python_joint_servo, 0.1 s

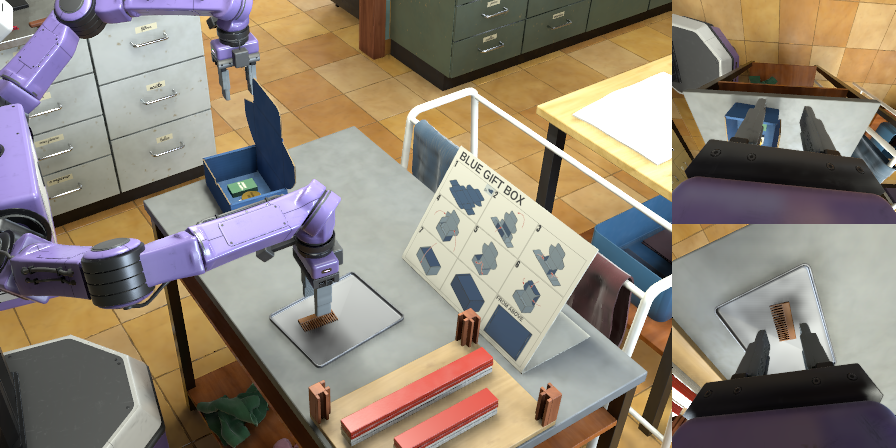R joints 134 53 42 81 -32 -101 44, 550 -397 62, 0 0 -100, -6 100 0, 44. L joints 129 27 59 68 -16 -115 -15, 580 193 165, -1 -2 -100, 100 7 -1, 49. Torso joints 458. Base. Camera 204 -1449 1140, 27 73 -63, 93 -35 -1
right.servo_j([2.337, 0.920, 0.726, 1.419, -0.562, -1.768, 0.768])
right.gripper.move(0.044)
left.servo_j([2.249, 0.477, 1.037, 1.192, -0.278, -2.002, -0.265])
left.gripper.move(0.049)
torso.move(0.458)
base.move(0.000, 0.000, 0.000)

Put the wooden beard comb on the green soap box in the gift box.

right.servo_j([2.326, 0.923, 0.726, 1.426, -0.578, -1.751, 0.757])
